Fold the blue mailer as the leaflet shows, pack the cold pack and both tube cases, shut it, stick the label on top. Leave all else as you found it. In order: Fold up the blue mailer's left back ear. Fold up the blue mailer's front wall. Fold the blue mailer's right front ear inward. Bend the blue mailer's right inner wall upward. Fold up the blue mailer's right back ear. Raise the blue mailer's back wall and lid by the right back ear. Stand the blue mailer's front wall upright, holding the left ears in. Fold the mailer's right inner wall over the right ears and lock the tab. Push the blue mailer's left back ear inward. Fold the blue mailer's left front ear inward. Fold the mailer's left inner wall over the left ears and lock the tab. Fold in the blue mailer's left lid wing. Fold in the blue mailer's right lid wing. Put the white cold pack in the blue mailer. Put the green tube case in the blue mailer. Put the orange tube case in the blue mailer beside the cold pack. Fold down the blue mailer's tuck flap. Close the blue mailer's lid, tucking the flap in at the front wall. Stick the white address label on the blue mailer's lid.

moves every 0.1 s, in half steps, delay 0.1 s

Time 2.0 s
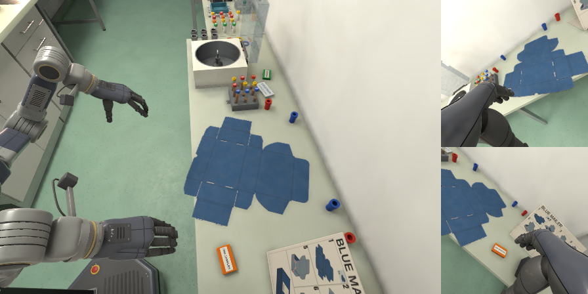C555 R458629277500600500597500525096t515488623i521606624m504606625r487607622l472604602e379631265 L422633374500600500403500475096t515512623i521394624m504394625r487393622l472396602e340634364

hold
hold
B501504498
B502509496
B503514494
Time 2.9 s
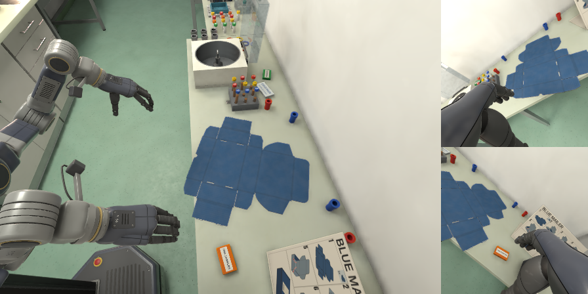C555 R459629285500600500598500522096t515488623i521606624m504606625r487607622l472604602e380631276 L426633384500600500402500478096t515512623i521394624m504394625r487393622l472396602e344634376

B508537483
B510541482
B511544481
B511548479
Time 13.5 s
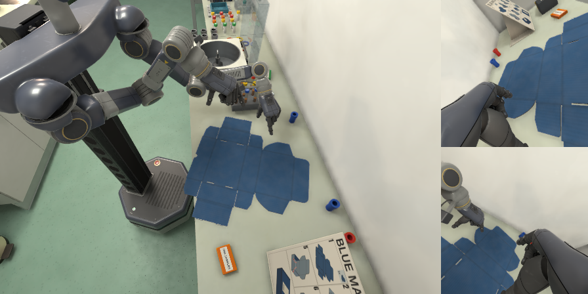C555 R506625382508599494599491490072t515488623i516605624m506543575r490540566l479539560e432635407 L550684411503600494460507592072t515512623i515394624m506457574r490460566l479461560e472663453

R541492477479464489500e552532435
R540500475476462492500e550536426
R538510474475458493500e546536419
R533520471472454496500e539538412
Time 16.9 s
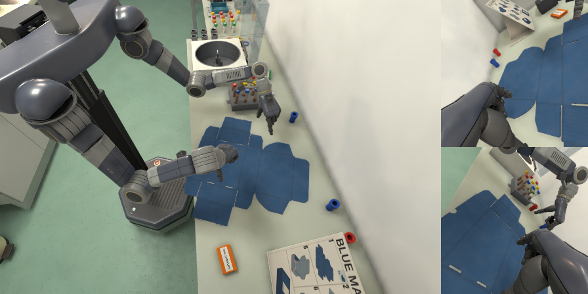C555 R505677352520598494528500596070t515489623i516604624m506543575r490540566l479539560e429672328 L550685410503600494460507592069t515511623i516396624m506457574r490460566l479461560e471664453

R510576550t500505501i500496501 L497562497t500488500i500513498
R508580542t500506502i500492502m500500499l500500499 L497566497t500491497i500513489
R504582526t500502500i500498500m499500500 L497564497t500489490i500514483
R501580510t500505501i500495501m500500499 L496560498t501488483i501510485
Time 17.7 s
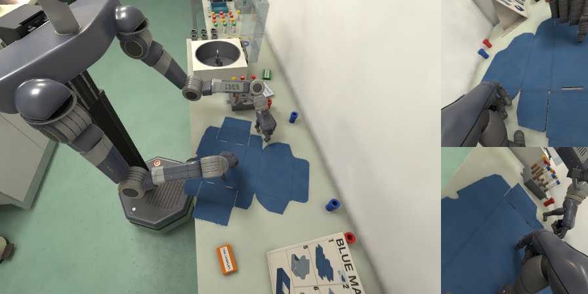C555 R508705363520598495528499596051t515501626i515591627m506543572r490540565l479539558e421677334 L550706409503600494460507592030t516484607i516423607m506457574r490460566l479461560e466668452

R497536494t501494499i500503500r500500501 Lt500498500i500501500m500499500r500499500l500500499
Rt502494499 Lt501494498i501505499m500500498r500500498l500500498
Ri501503500 Lt500501499i499497501m500500501r500500501l500500501
Rt504493499i502503499
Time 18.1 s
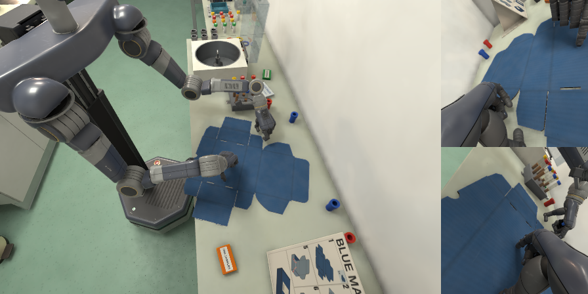C555 R507705363521597494528500596057t513498625i514597626m506544574r490540566l479539559e420678335 L549706410503600494460507591024t516480607i517427607m506456573r490460565l478461559e467667452

Rt504492499
Ri502503499 Lt500501500i500499500
Rt504491499 L503500497
L504502496
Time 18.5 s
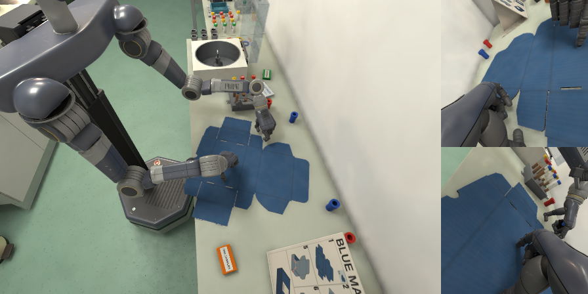C555 R507706363522597494528499596063t513493624i514599625m506544574r490540566l479539559e420678335 L549706410503600494460507592027t516482607i516424608m506457574r490459566l478461560e467667452

Rt505497499 L504502496
Rt505499500i502500501
Rt506501500
hold
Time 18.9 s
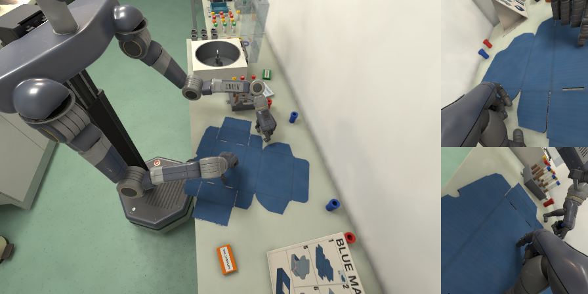C555 R507706363522597495528499596066t513490623i515600625m506544574r490540566l479539559e420678334 L550706409503600494460507592027t516482607i516424608m506457574r490459566l478461560e467667451

Rt504504501i501497501 L500502500
Rt502510503i500491502m500500499r500500498l500500499 L500512500
Rt502516503i501486502m500500497r500500497l500500497 L500520500
Rt502517503i501485502 L499524499
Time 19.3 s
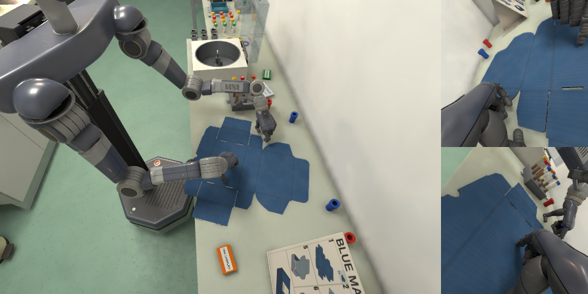C555 R507706363522598495528499596066t513491624i514600625m506544574r490540565l479539559e420678335 L550708409503600494460507592027t516482607i516424608m506457574r490459566l478461560e467667451

Rt503523503i502479502m500500497r500500497 L497522497
Rt503524503i502478502m500500497r500500497l501501498 L498514491
Rt503522503i502479502m500500497l501501498 L496510487
Rt504519503i502482503m500500497r500500497l501501498 L495510483
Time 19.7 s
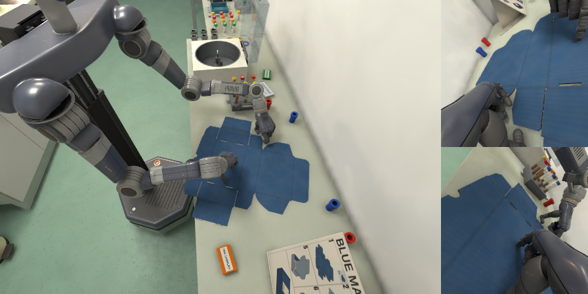C555 R507706363522597495528499596063t511493624i514598625m506544569r490540562l479540556e420678335 L549710409503600494460507591027t515482607i516424608m506457574r490459566l478461560e466668451

Rt504516503i502485503m500500497l500500498 L495508483499500501500
Rt504514502i502487502m500500497r500501497l500500498 L496502487494500500500
Rt504513502i502488502m500500497l500500498 L496494490492500497500
Rt504516503i502485502m500500497r500501498l500501498 L498486491488500495500
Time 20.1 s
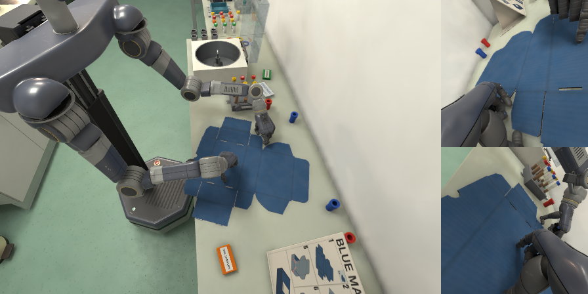C555 R507706363522597495528499596063t511493624i514598626m506544566r490540559l479540553e420678335 L549710407504600492460509591029t513484607i516424608m506457574r490459566l478461560e465669451

Rm500501498r500501498 L499480490483500493500t504498499
Rt503514503i501487502 L496474487481500493500
Ri501488502m500501499r499501499l500501499 L495470486479500492500t505497498
Rt504515502i502486502r499501499 L494468481476500492500t506497498
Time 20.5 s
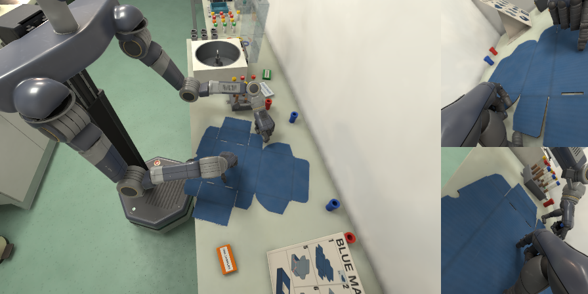C555 R507706363522597495528499596063t512493624i514598626m506544563r490541557l478541551e420678335 L549705407509598482461520590029t513484608i516424608m506457574r490459566l478461560e463670451

Rt504517502i502485502r500502499 L493468477476500492500t507497498
L489468470478500493500t507497498
Rr500501500 L488472462481500493500
Rt504515503i502487502 L487478453488500495500
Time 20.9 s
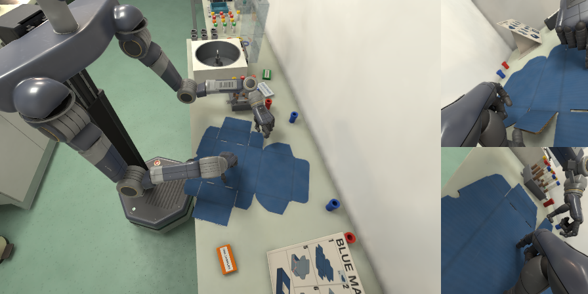C555 R507706363522597495528499596063t511493624i513598625m506545563r490543556l478542551e420678335 L548697404516593466463538585026t515481606i516424608m506457574r490459566l478461560e460673451

Rt504513503i502489502 L486486448
Rt504511502i502490502 L485500444507500505500t503503501
L486514440516500509500t503504501
Rt504513502i502488502 L485528438525500513500t502506502
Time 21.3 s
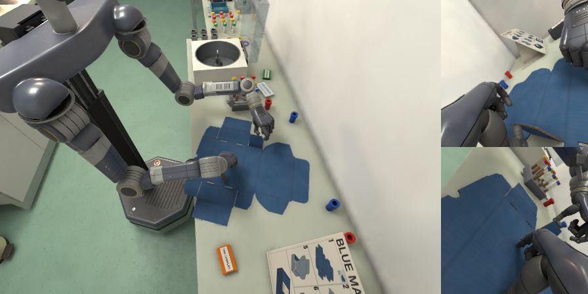C555 R507706363522597495528499596063t511494624i513598625m506545563r490543556l478542551e420678335 L545692392516592464463539585024t519479605i516424608m506457574r490459566l478461560e459673447

Ri502487502 L489526440529500512500t500504501
Rt504512502i502488502 L489532443528500510500t499503501
Rt504511502i502489502 L489540446522500510500t498502500
Rt504510502i502490502 L490548453518500508500t497501500
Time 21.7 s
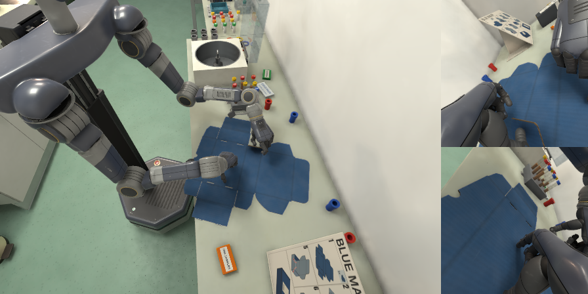C555 R507706363522597494528499596063t511494624i513599625m506545563r490543556l478542551e420678335 L542699381507598484461518590029t519484607i516424608m506457574r490459566l478461560e463669442

Rt504509502i502491502 L493546466512500505500
Rt504508502i502492502m500500501l500500501 L495528483507500502500t498500499
Rr500499501 L501502499
Rm500500502l501499501 L507468523492500497500
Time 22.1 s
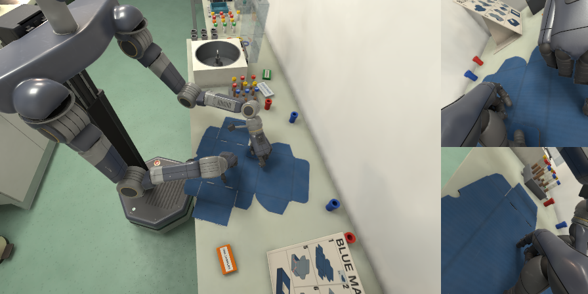C555 R507706363522597494528499596063t511494624i513599625m506545563r490543556l478542551e420678335 L540706375503600492461509591029t516484607i516424608m506457574r490459566l478461560e464668439

Rt504510502i502490502m500500501 L513446545486500494500t499500500
Rt504512502i502488502 L516452560
Rt504513502i502487502m500500499r500501499l500501499 L519466566501500501500t500499500
L522466569
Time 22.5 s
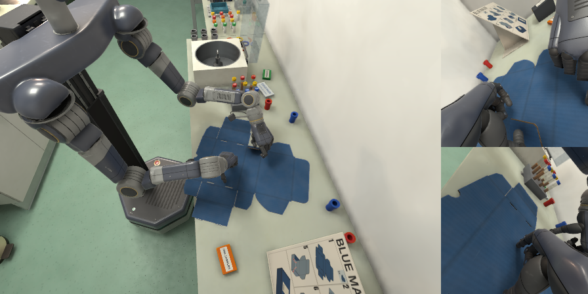C555 R507706363522597494528499596063t511494624i513598625m506545564r490542557l479541552e420678335 L543696385507599486461515591028t516483607i516424608m506457574r490459566l478461560e464669445

L519468563
L512482538
Rt504511502i502489502m500500499
Rt504510502i502490502 L501502499
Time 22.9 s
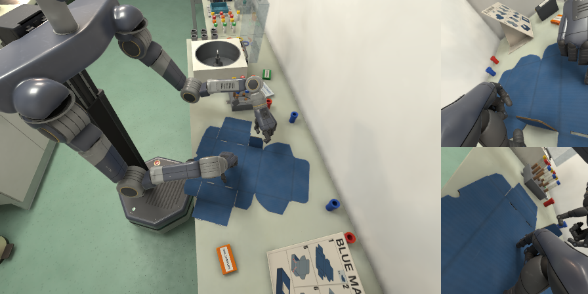C555 R507706363522597495528499596063t511494624i513598625m506545563r490543556l478542551e420678335 L546691396506599487461514591027t516482607i516424608m506457574r490459566l478461560e466668448

Ri502491502
Rt504509502
Rm500500501
hold
Rt504510502 L500502500
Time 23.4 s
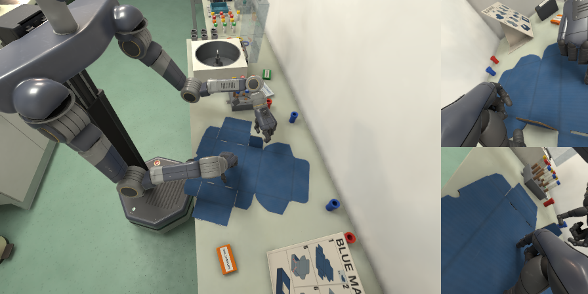C555 R507706363522597495528499596063t511494624i513598625m506545563r490543556l478542551e420678335 L546691396506599487461514591027t516482607i516424608m506457574r490459566l478461560e466668447

hold
Ri502490502m500500499
L501502499
Lt500501500
R496516496 L502486496505500503500t499507507i499491510
R495492497 L502460493512500505500t499511515i499486518
R486468496 L500458494511500503500t498520516i499480515
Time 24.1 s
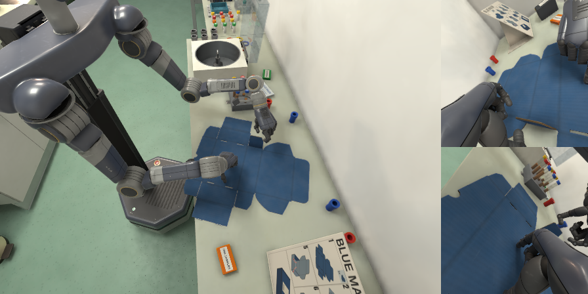C555 R507705363521598494528500596060t512496625i513597626m506545563r490543556l478542551e421678334 L546689396504599490460511591034t516486611i515418614m506457574r490459566l478461560e469665447

R472450496 L496476498t500515510
R455446497t500493498i500509498m500499512r500497510l501497509 Lt501509504
R444452497 L494498500500500500500t501503501
R456468496t500493499 Lt500502500
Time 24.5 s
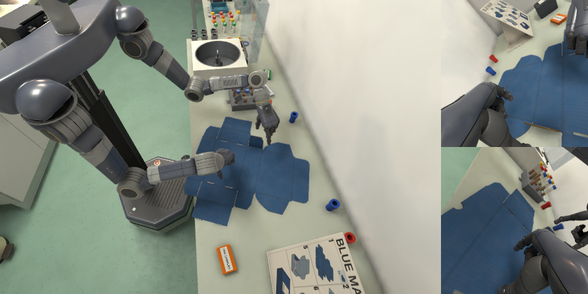C555 R500696362520598494528500596053t515500625i515593626m506543569r490541561l479540555e417679335 L546684396503600494460507592059t516503625i515402625m506457574r490459566l478461560e470664447

R480488496r500500502l500500502
R496498498t500499500r500500501
L499500501
Ri500499500
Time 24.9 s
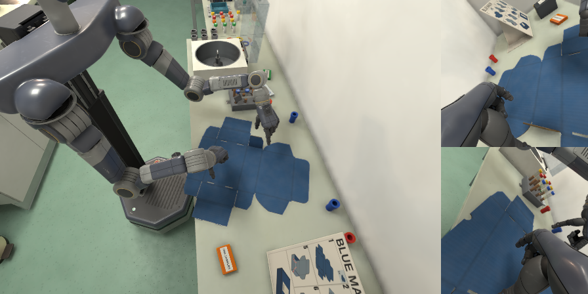C555 R496693361520598494528500596061t515495625i515598625m506544574r490540566l479539560e416679335 L546685395503600494460507592061t515505624i515402625m506457574r490459566l478461560e470664447

R487500501503508500500t500508500i500491499 L486496502500508497500
R473502497508522500500t500511496i500487493 L470494503502520493500
R463502495513530499500t500512492i500488489 L460492503505528490500
R461502495513532499500t500512485i501488484 L459490505505530490500
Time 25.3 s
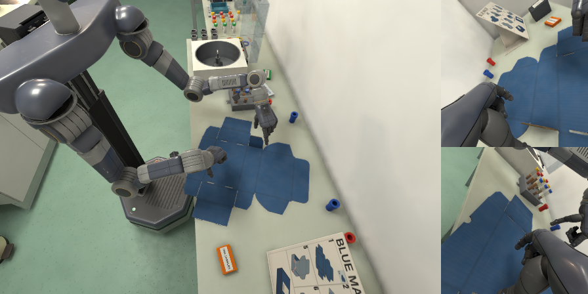C555 R493693361519598497538496592045t515505623i515586622m506544574r490540566l479539560e409682338 L542684396506600494470507595061t515505624i515402625m506457574r490459566l478461560e468666448

R461504495511532501500t501510486i501494490 L459490505505530490500
R462504494511532501500t500505491i500497493 L461492505505530490500
R462502494513530499500t500501498i500501500 L460492503505530490500
R462502496513530499500t500508497i501493497m500500498r500500498l500500499 L459492505505528490500
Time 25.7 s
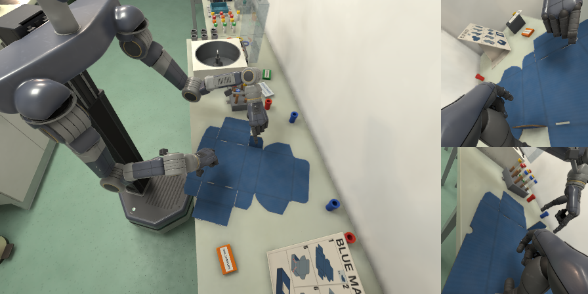C555 R484694360519598501560487579030t516516608i516578608m506544574r490540566l479539560e395685345 L534682397512599496493505600061t515505624i515402625m506457574r490459566l478461560e466668449

R461504495513532499500t500502498i500498499m500499500r500500499l501500500 L456494502503528492500
R461504495513532499500t500505499i500495498m500500499r500500499l500500499 L453496499503530492500
R461504495511530501500t500498500i499502501m500500501r500500501l500500501 L455504492505526493500
R459506496513532499500 L460512482503518495500
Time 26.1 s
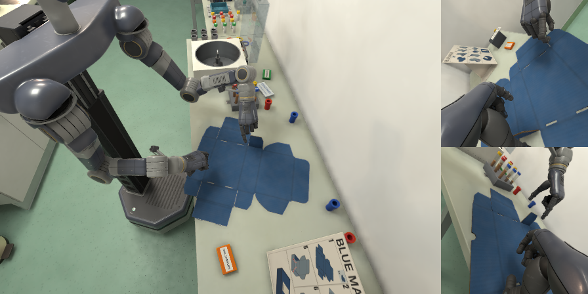C555 R476694359520598506577480561024t516520607i516574607m506543574r490540565l479539559e380684355 L525681397519598496515501599061t515505624i515402625m506457574r490459566l478461560e463670450

R462512502513528499500i500502501 L462524467502510496500
R467518508510522499500i500501500 L459536454
R475530517506514497500 L460546452
R479544527504506496500 L468554459
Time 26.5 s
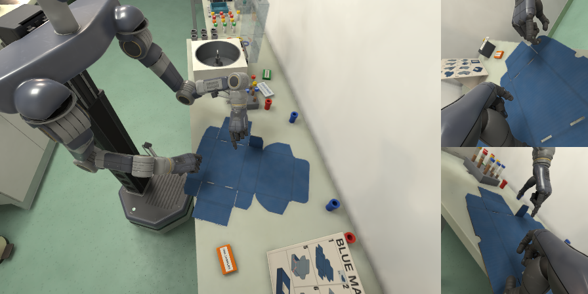C555 R469698360523597511587475543027t516518607i516576608m506544574r490540566l479539560e365678364 L516687389521598496522500598061t515505624i515402625m506457574r490459566l478461560e457674448

R486540526502502496500 L479562473
L491570490
L497562497
L499546501
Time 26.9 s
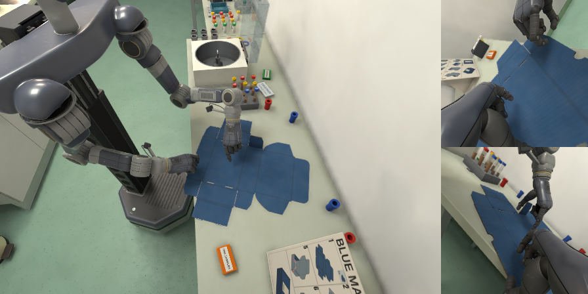C555 R467704364525596511587473541027t516518607i516576608m506544574r490540566l479539560e360675367 L513700384521598496522500598061t515505624i515402625m506457574r490459566l478461560e452677448

L499534501500500500500
L499530501
L499534501
Li501499500
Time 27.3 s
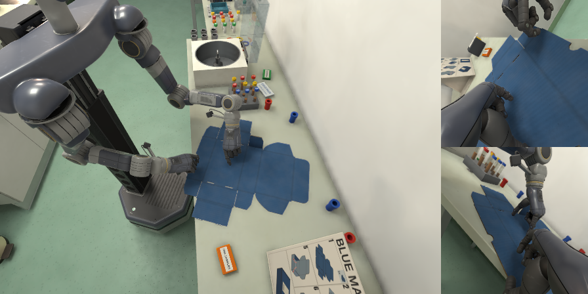C555 R466704364525596511587473541027t516518607i516576608m506544574r490540566l479539560e360675367 L513706384522598495522500598062t515506624i514402625m506457574r490459566l478461560e449678448

R504502499501500501500 Lt501498501i502499500
hold
Lt502497501i503498500
hold
